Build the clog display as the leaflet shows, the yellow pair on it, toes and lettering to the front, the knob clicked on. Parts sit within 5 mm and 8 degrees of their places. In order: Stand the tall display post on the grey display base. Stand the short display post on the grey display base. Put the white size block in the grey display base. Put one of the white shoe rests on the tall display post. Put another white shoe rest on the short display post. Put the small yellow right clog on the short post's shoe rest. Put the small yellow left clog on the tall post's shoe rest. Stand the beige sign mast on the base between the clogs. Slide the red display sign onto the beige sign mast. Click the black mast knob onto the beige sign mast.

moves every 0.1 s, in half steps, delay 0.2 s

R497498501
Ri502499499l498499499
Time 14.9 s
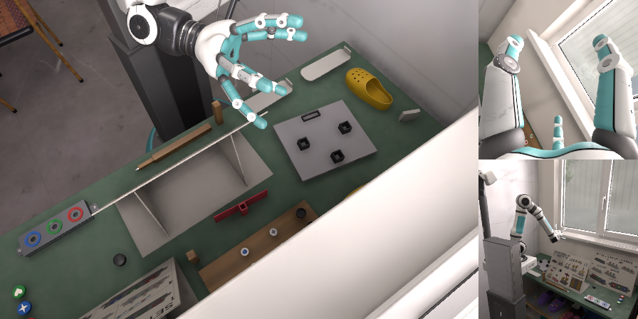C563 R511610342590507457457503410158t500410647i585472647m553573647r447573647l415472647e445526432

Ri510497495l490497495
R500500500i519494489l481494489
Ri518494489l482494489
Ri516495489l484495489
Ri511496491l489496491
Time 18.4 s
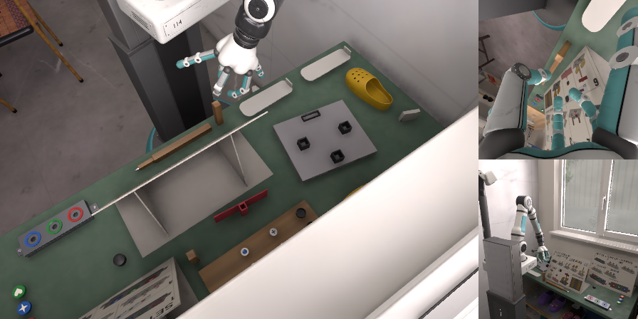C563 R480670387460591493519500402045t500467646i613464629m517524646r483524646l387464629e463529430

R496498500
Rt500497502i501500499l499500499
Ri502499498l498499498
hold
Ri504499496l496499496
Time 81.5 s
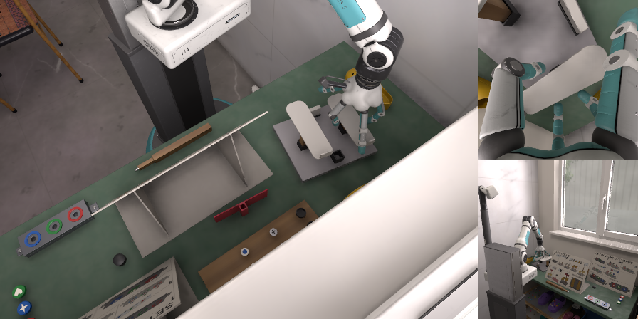C563 R568698378499600499593501537077t500454646i611464631m527538647r473537647l389464631e497574418

R504456455488530476500
R506466438485540467500
R508474434487546465500
R511480431492550469500
R512484430500554478500
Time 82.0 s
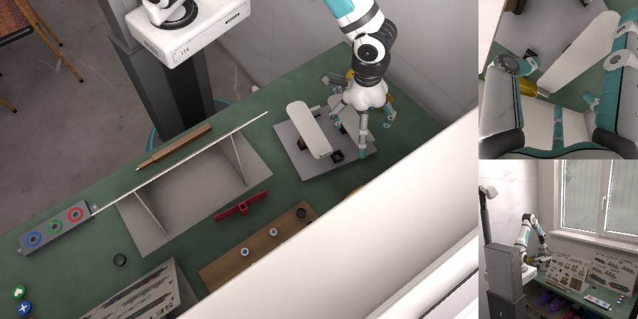C563 R570688367516598488598485513097t500444646i612464630m533545647r467545647l389464631e490568419

R511492425506558483500
R510496423508558484500
R504504422509558488500
R497512422512558492500
R495522423513556499500
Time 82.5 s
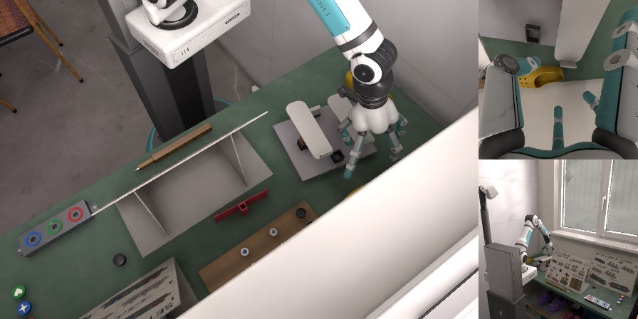C563 R574686347525595479587468462097t500443646i612464630m533546647r467546647l389464631e489570413

R488530423517552506500
R485532432514542508500
R486528448509526505500
R489518468504514501500
hold
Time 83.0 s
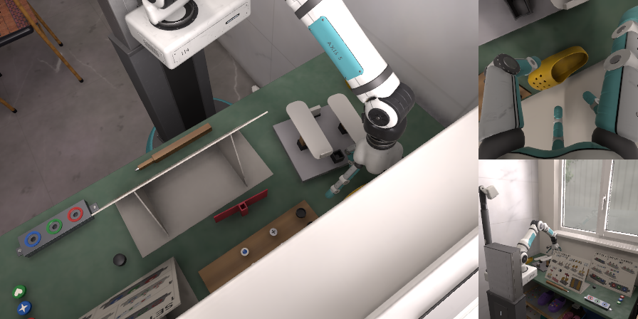C563 R571693327514598483560478423097t500443646i612464630m533546647r467546647l389464631e495584400

R496500499
hold
hold
R499518497500498500500
R502536494
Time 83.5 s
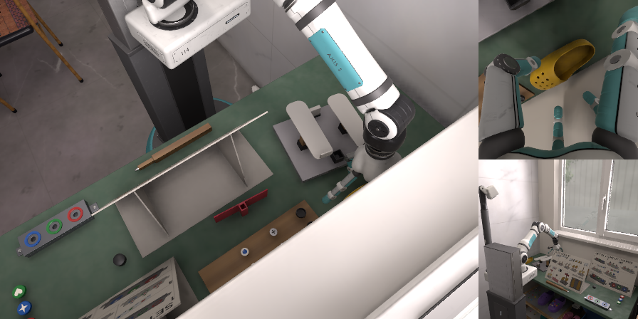C563 R571695324513598483557479421097t500443646i612464630m533546647r467546647l389464631e496588397

R503548493499498502500
R503548493
R503546493
R503536493
R501520498
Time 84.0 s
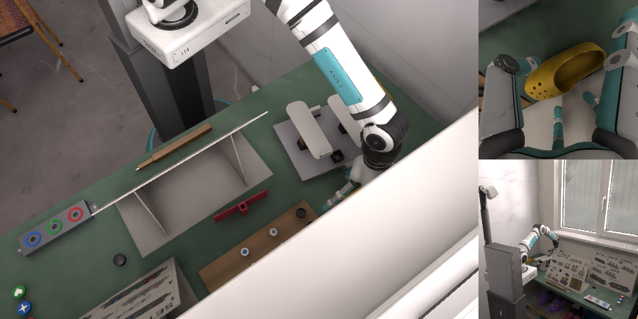C563 R572706323512598483559480422097t500443646i612464630m533546647r467546647l389464631e499594395

R498504499
hold
Rt500502500i501500499m499499500r501499500l498499498
Rt500505500m497496500r503496500
Rt500505500
R497498501t500505500i502499498m497496500r503496500
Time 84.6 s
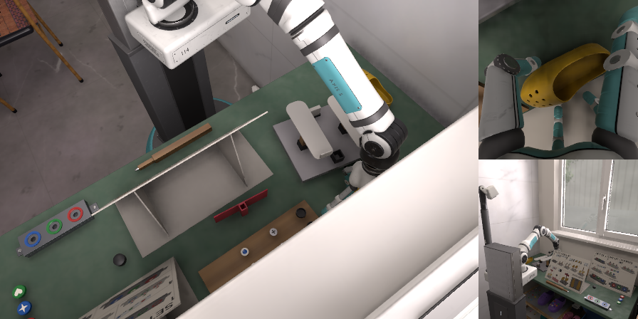C563 R572710322512598483559479422096t500444646i611464631m533545647r467545647l388464630e500598393

Rt500505500m497496500r503496500
Rt500505500m497496500r503496500
Rt500505500m497496500r503496500
Rt500505500m497496500r503496500
Rt500505500m497495500r503496500
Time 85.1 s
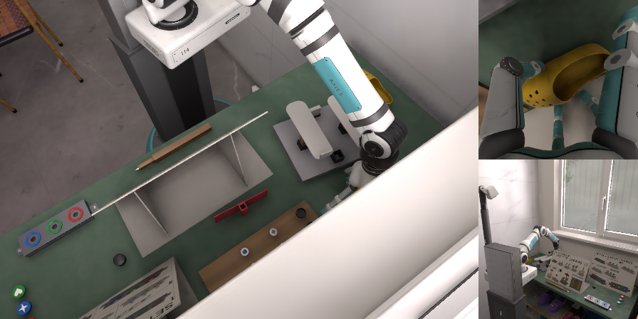C563 R572710322512598483559479422080t500453647i611464631m529539647r472539647l387463629e500598393

Rt500502500m496495500r503495500
Rt500499500m496495500r500499500
Rm496495500
Rt500503499m499499499r502498499
Rt500508498i499500501m498497498r504495498l502501502
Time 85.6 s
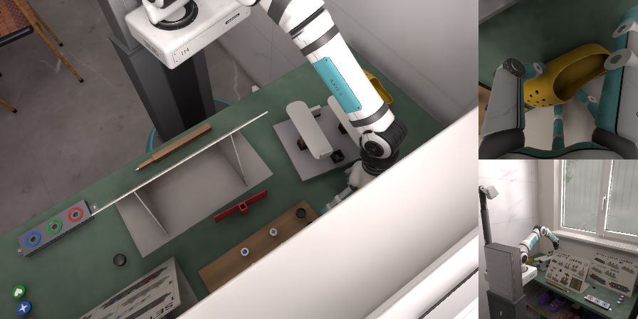C563 R572710322512598483559479422072t500454647i612464630m524533647r473537647l387463629e500598393

Ri497501503m499498499l505502504
Rt500506499i495502504m499497499r502495499l506502505
Rt500505499i495502504l506502505
Ri496501503m499496499l506502505
Ri494502504r501495499l506502505
R497494501
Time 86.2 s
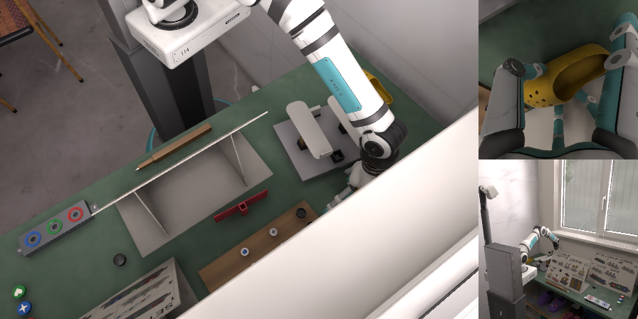C563 R572710322512598483559479422070t500456646i606466635m524533647r475536646l393465634e500598393

R502474505i495502503
R509450510499504497500i496501502l500500499
R521426525499520491500
R529414541500538487500t500505499i499500501l500500499
R534414547502550484500m500497499r501496499l502500501
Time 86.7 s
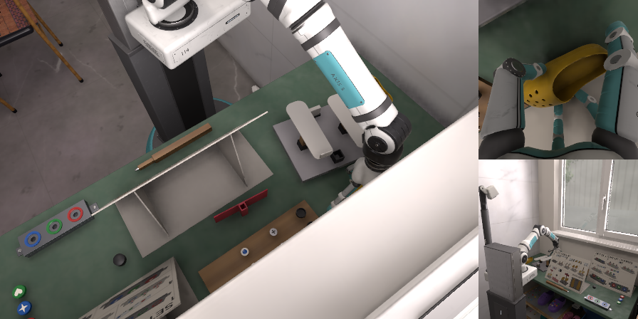C563 R573705323512598483558479421070t500456646i599468639m524533646r474536646l399467639e500595395

R529420547505556481500i501500500
R524426545508558484500
R520432548511560487500r500496500
R512440554514560490500
R501448560514560492500
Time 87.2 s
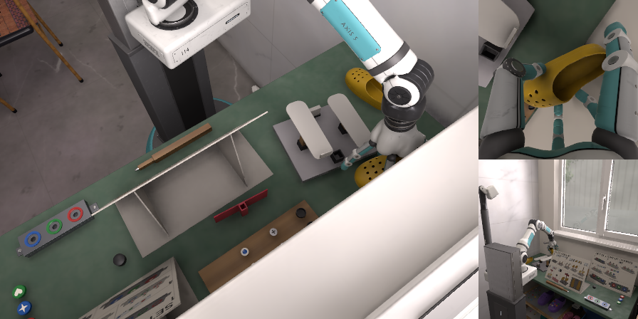C563 R582683335517596479513476404070t500455647i599468640m524533646r474536646l401467639e497582406

R488462566513560494500
R478478569513560494500
R469494570511560498500
R463508569511560504500
R461518569510560512500
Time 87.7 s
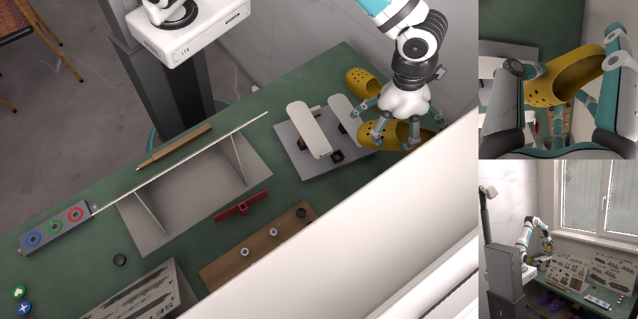C563 R582672352513597481458488410070t500455647i599468640m524533646r474536647l401467639e494573415

R461524564512558519500
R461528564508552524500
R462530561505548526500
R468526552501538520500
R474520540500526511500
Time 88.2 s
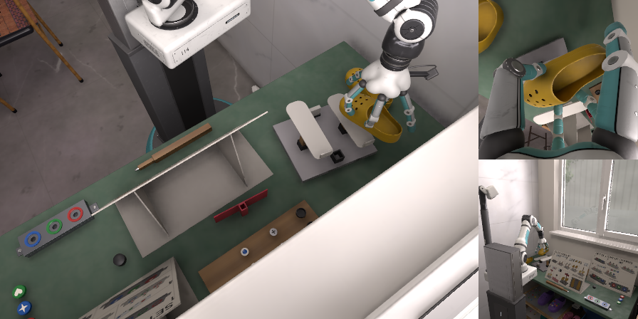C563 R571678370492599488418486444070t500455647i599468640m524533646r474536647l401467639e495571420

R485512522500512504500
R493502506
hold
hold
R497504501504500500500
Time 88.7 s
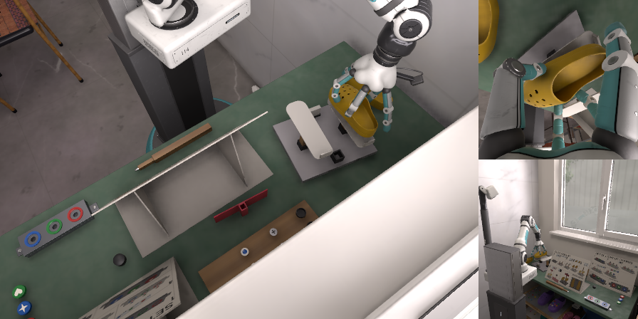C563 R566683379479597491410478462070t500455647i599468640m524533646r474536647l401467639e498573422

R496512500
R496516499
R498516499502500501500
R497516501
R496514500
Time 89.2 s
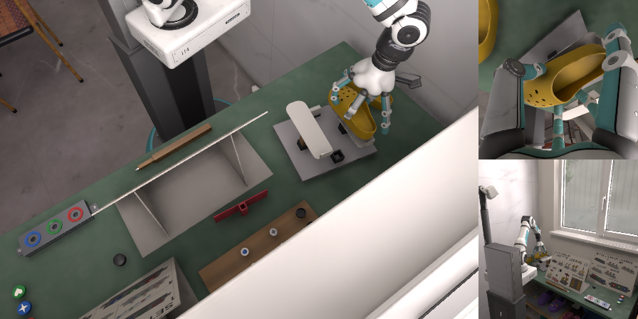C563 R566686379479598494410479461070t500455647i599468640m524533646r474536647l401467639e498574421

R496510500
R498506499
R498502499
hold
hold
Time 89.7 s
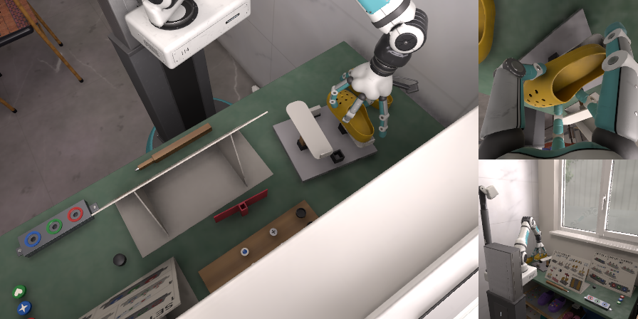C563 R566689379479598494411478461070t500455647i599468640m524533646r474536647l401467639e500576421

Rt500504499m500498500
Rt500501500m500499500r500499500
Rt500499500m500501500r500501500
Rr499501500
Rt500499500m501501500
Rr499501500
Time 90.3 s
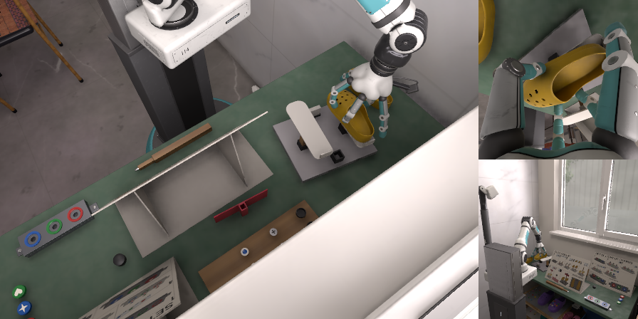C563 R566689379479598494410478461072t500454647i599468640m524533646r474537647l401467639e500576421

Rt500497500m502502500r498503500
Rt500494500i504499497m506507500r496505500l496499497
Rt500494500i509497494m506508500r496505500l491497494
Ri510497492l490497492
Ri508497493l492498494
Ri505498495l495499495
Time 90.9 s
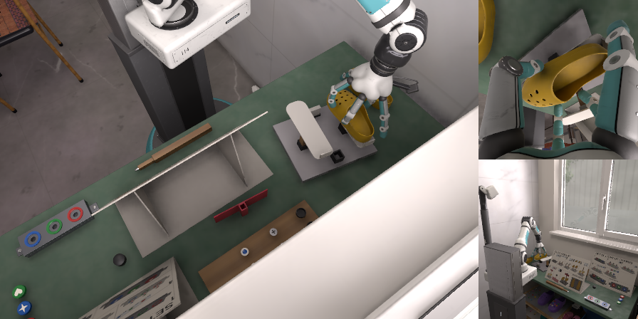C563 R566689379479598494410478461085t500449647i603467637m529539646r470541647l397466637e500576421

Ri504499497l496499497
hold
Ri501500499
hold
hold
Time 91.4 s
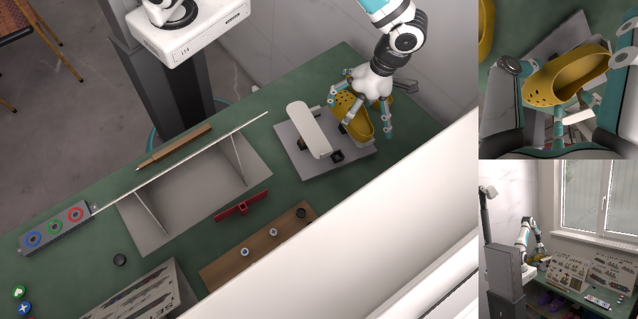C563 R566689379479598494410478461089t500447647i613464629m531542646r469542647l387463629e500576421

R504474501t500497500i502499498m502503500r498503500
R509452505499500497500i502499498
R510446523497498486500t500497500m502503500
R513454539493494474500i504499496
R514464544491492467500i504499496
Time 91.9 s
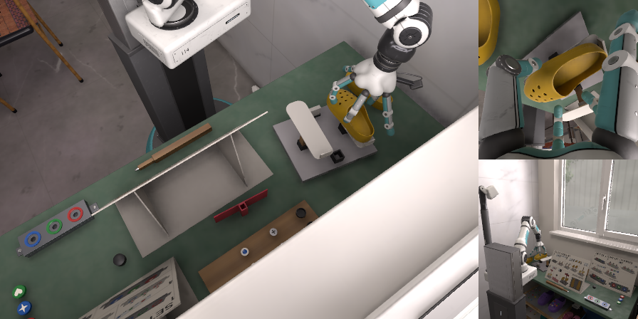C563 R567684379480598494410479461093t500445647i610464632m532544646r468544647l387464629e499574422

R512474543493492467500
R516482549495490468500
R521488557495490468500
R529504571495488474500
R535520582496486483500
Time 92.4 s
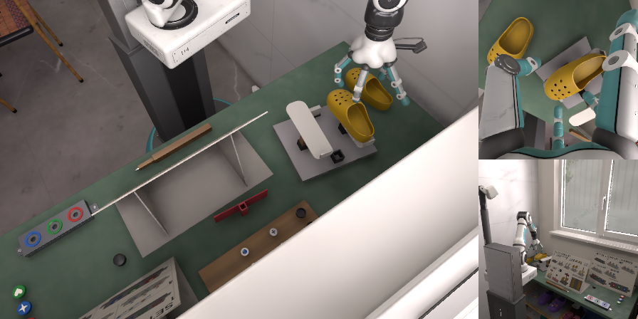C563 R573676391508599487411501455096t500444647i610465632m533545646r467545647l387464629e486562431

R535542582495486490500
R530560573491486495500
R525570563489490502500
R522572555488494510500
R517560541489498511500
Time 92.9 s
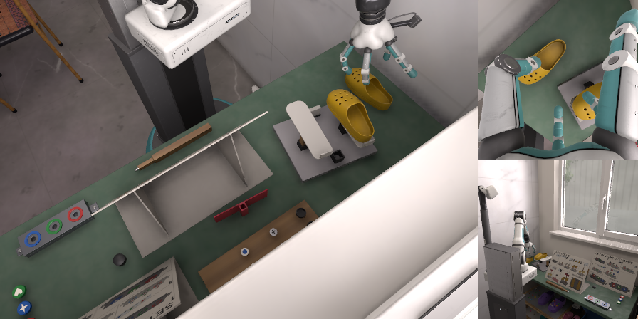C563 R582684411524596483418511444096t500444647i610465632m533545646r467545647l387464629e488562438

R510544525493500506500
R500522511
R497506503500500500500
hold
hold
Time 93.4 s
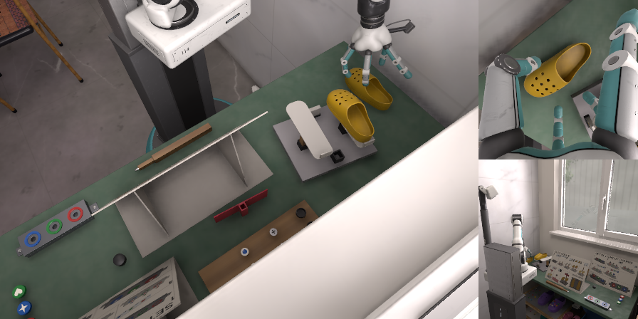C563 R587699420518595476419500442096t500444647i610465632m533545646r467545647l387464629e500570443

R500512494
R504526489502498501500
R504536489
R504538489
R504534491
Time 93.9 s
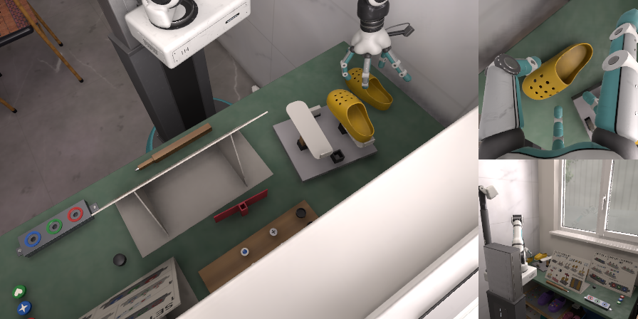C563 R587702419517596477419500441096t500444647i610465632m533545646r467545647l387464629e502572442

R503528493
R501514496
hold
hold
Rt500502500i503499497m499499500r501499500
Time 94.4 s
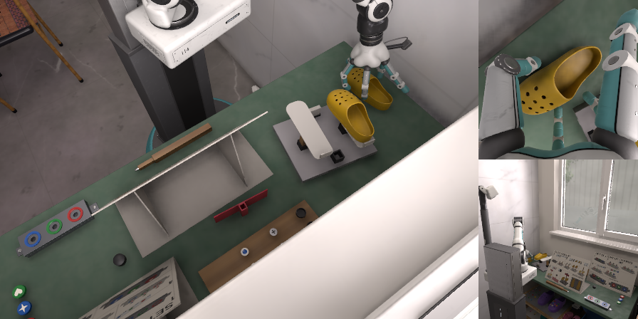C563 R589710417517596477419500441096t500444647i610465632m533545646r467545647l387464629e507577440

R497498501t500505500m497496500r503496500
hold
Rt500505500m497496500r503496500
Rt500505500m497496500r503496500
Rt500505500m497496500r503496500
Rt500505500m497496500r503495500
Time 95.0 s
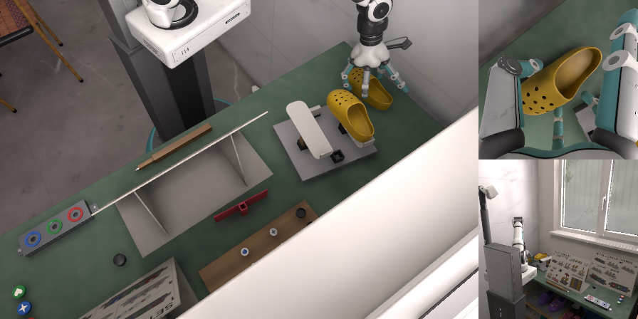C563 R589710417517596477419501441087t500449647i610465632m530542646r470542647l387464629e507577440

Rt500506500m497496500r503495500
Rt500506500m497496500r504495500
Rt500502500m497496500r504495500
Rt500500499m497496500r501499499
Rm497496500
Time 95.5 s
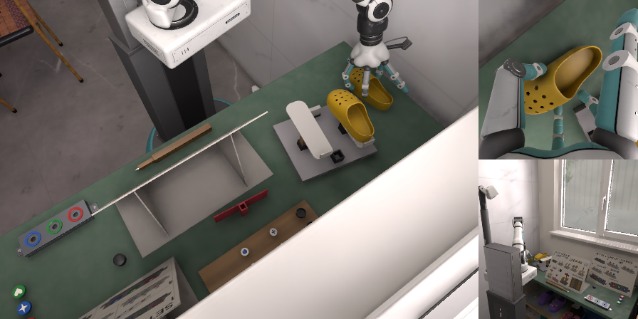C563 R589710417517596477419500441073t500456647i610464632m526536647r474536647l387464629e507577440

Rm497496500
Rm497496500
Rm500499500r501498500
Rt500505499i500499500m499498499r502496499l502501502
Ri498500502l505501504
Rt500505499i496501503m498497499l506502505
Rt500505499i496502503l506502505
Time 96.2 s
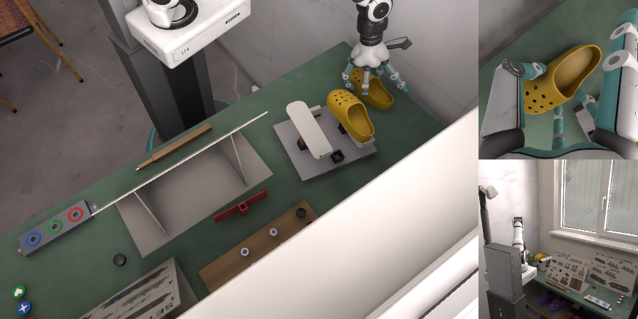C563 R589710417517596477419500441069t500455646i610464632m523531647r475535647l388464630e507577440

Ri497501503l506502505
Ri495502504m499497499l506502505
R496494499
R494474498i497501502l501500501
R491448495l498499499
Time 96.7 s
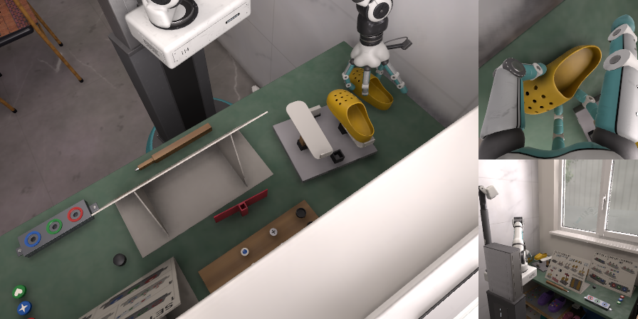C563 R589710417517596477419500441068t500456646i605466636m522531646r475535646l397466637e507577440

R482424485502502494500
R471410474506502489500t500504499i498500501l498499498
R463406467508502486500
R460408464508504484500i498501501
R458414459507506488500
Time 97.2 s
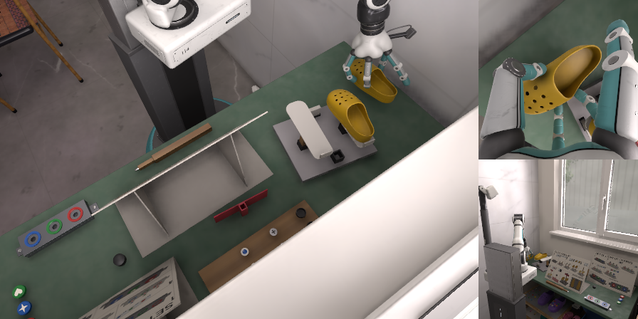C563 R586696414521595479419505442068t500456646i601467639m522531646r475535646l398467638e497568439

R454418453503506493500
R450426447501508496500
R443436442500510500500
R435454435497510501500
R430470431497510503500
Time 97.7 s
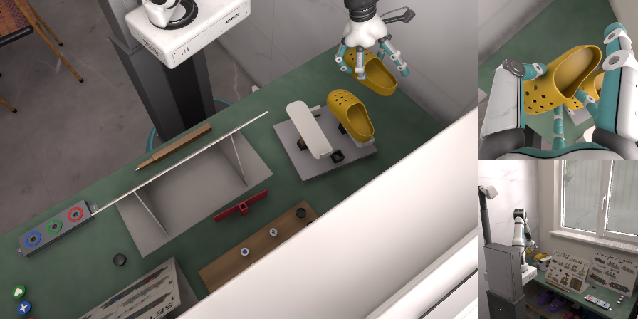C563 R574673402530594482417516447068t500456646i599468640m522531646r475535646l399467639e476556438

R425486431496510505500
R424498431495510507500
R423508432495510513500
R421516436496510518500
R423520439496510516500
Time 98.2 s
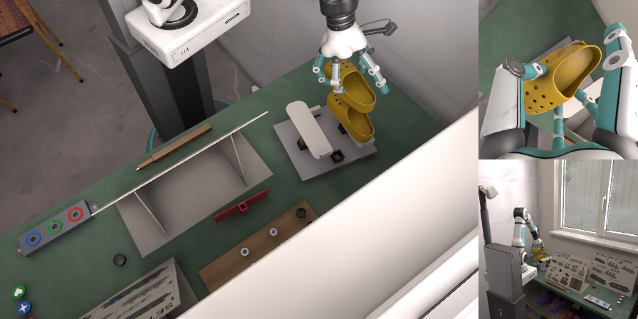C563 R556666384525594477412512454068t500456646i599468640m522531646r475535646l399467639e464552437

R426520442495508513500
R440516456496506509500
R456512470
R476504485
hold
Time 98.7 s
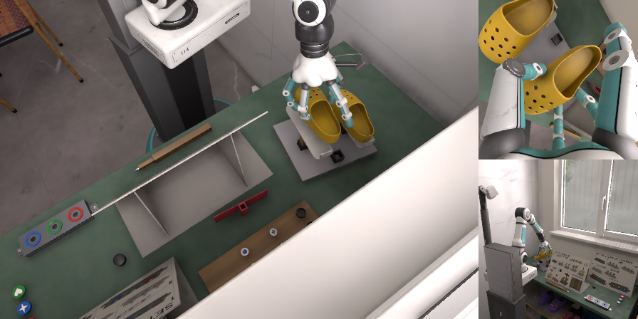C563 R536672368511596473408500461068t500456646i599468640m522531646r475535646l399467639e462552434

R496498500m500497499r500496499
hold
hold
hold
R497504501499502497500
R497512501498502495500
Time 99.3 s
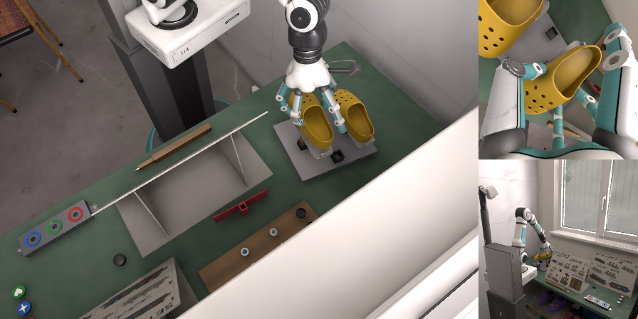C563 R533673366511596472408499461068t500455646i599468640m523531646r474534646l399467639e462552433

R497516501
R497518501
R497516501
R497514501
R498510499r501497500
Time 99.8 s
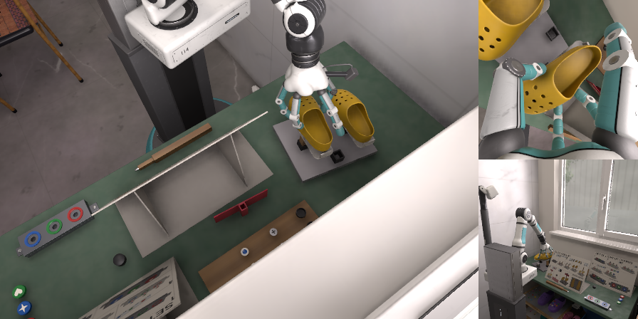C563 R533677366512595471407501462068t500455646i599468640m523531646r474534646l399467639e463552432

R498508499
hold
R496500500
hold
hold
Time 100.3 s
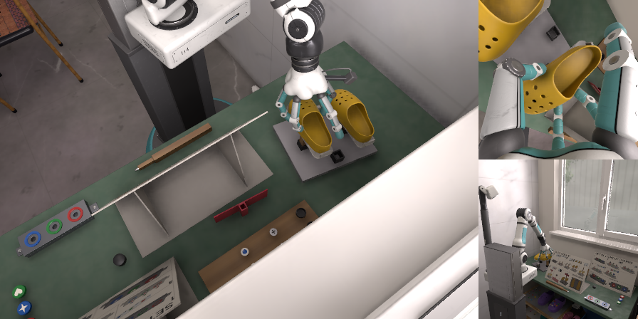C563 R533679366512595471408501462068t500455646i599468640m523531646r474535647l399467639e464553431

Rt500503500m500498500r501498500l497499497
Rt500501500m500499500r500499500l499500499
Rt500499500m500501500r499500500l499500500
Rr499501500
Rt500499500m501501500
Rm501501500r499501500
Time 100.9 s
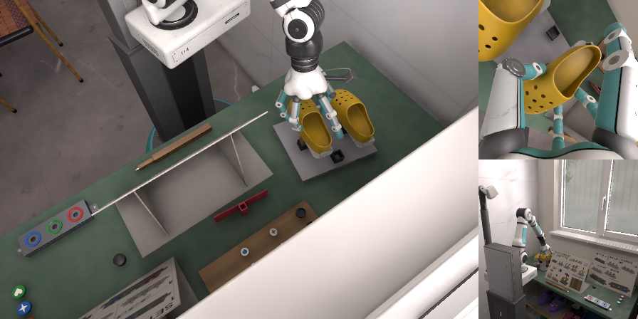C563 R533679366513595471408501462069t500454647i599468640m523531646r474535647l401468641e464553431

Rt500497500m502503500r498503500l501500501
Rt500494500i505498497m505507500r496505500l496499497
Rt500493500i509497494m507510500r496506500l492498494
Ri510497492m506508500
Rt500499500i508497494l493498494
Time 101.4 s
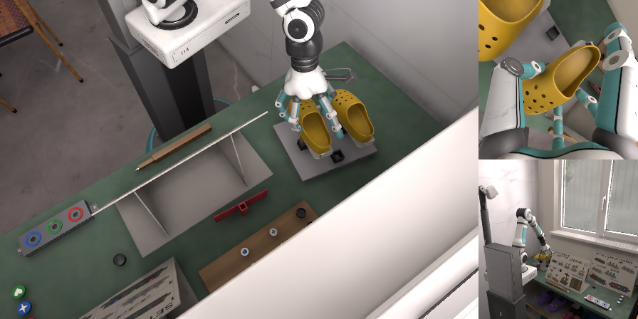C563 R533679366513595471408501462077t500451647i600468639m525535646r472538647l399467639e464553431

Ri505498495l495498495
Ri504499497
Rl496499496
Ri501500499
hold
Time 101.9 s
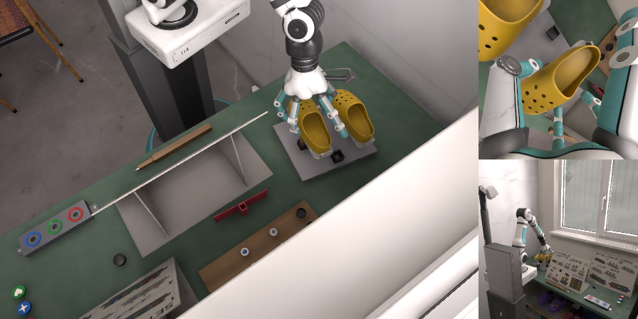C563 R533679366513595471408501462089t500447647i612464630m531542646r469542647l391465633e464553431

hold
R493472508
R487442517503504499500t500502500m499499500r501499500
R478422519506516496500t500505500m497496500r503496500
R468416516510528495500t500508500m495493500r505493500
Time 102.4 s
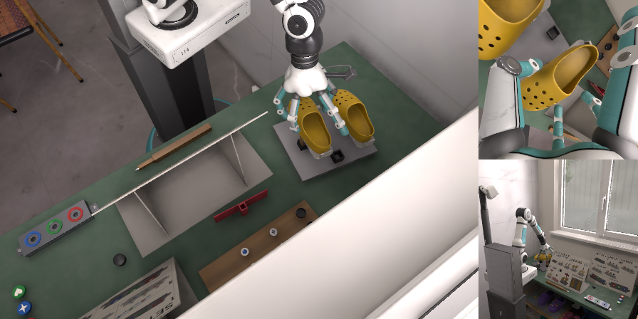C563 R533675367513595472407501462089t500447647i613464629m531542646r469542647l390465632e463552432

R456422509513534494500t500510500m494491500r507491500
R450434502513536494500t500511500m493491500r507490500
R443446498512538496500t500511500m493491500r507490500
R439456496512536496500t500511500m493491500r507491500
R438468494510536495500t500508500r503496500
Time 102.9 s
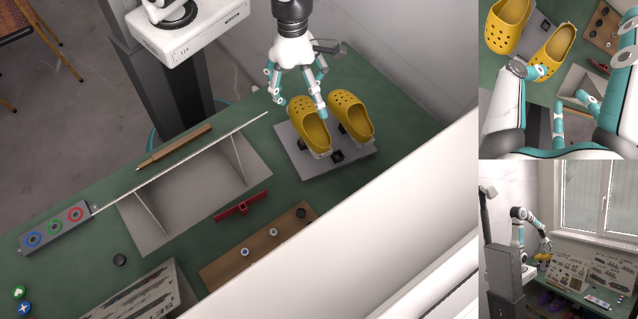C563 R522656370511597478401508490063t500461647i613464629m523532646r477532647l390465632e449549443

R436476493510536497500t500504498i498500502m498497499r503497498l498499498
R437484491511536500500t500501500i500499500m500499500r501498500l497499497
R435490491511536500500t500503500m498497500r503496500
R435498491511536498500t500501500i501500500m500499500r500499500
R435504491511536500500t500504499i496502504m498497499r502498499l499499499
